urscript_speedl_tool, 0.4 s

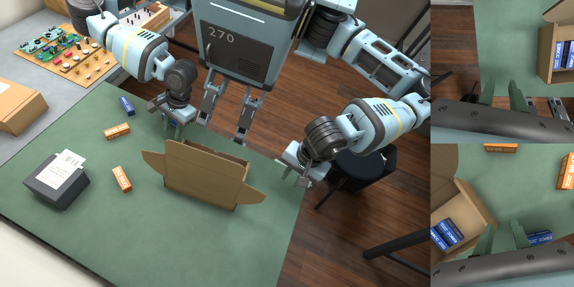R -59 659 497, -11 98 -13, -78 -1 62, 35. L 294 632 336, 0 100 0, -78 0 62, 26. Base. Camera 777, 10 82 57, 99 -12 0

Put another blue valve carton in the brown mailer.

speedl(in_tool([-0.068, 0.073, 0.015, -0.09, -0.10, 1.12]), a=5) # right
rq_move(113) # right
speedl(in_tool([-0.009, 0.001, -0.001, 0.00, 0.00, 0.00]), a=5) # left
rq_move(194) # left
set_base([0.000, 0.000, 0.000])
